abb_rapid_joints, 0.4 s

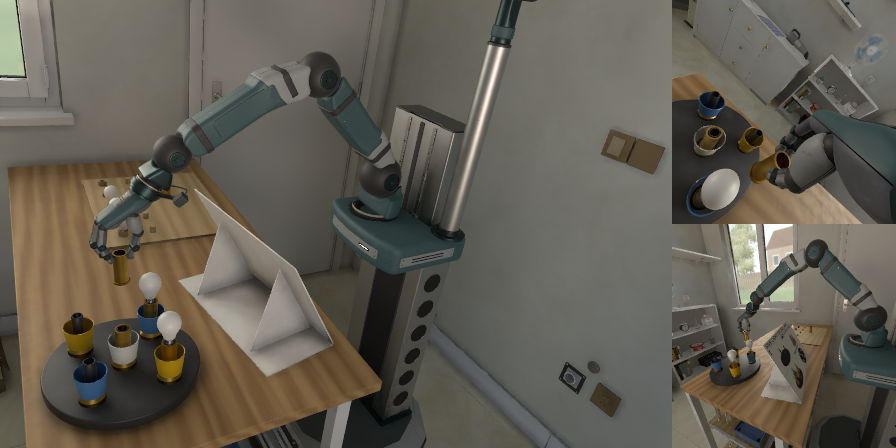R joints 0 35 88 20 0, 715 14 219, -1 0 -100, 100 0 -1, 22, tips 15 27 124, 21 64 125, 5 64 125. Torso joints 614. Base. Camera 878 967 796, -53 -73 -44, -84 52 14
MoveAbsJ [0.1,35.4,88.0,20.0,-0.3], vmax, fine, tool0;
g_MoveTo 22.0;
Set_thumb [14.9,27.0,123.9];
Set_index [20.8,63.8,125.0];
Set_middle [4.5,64.1,125.1];
Set_torso [613.9];
Set_base [0.0,0.0,0.0];

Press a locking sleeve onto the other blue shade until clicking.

MoveAbsJ [-8.4,46.6,67.5,29.2,-0.1], vmax, fine, tool0;
g_MoveTo 7.2;
Set_thumb [15.8,39.8,120.3];
Set_index [20.3,56.1,122.9];
Set_middle [4.8,59.1,123.3];
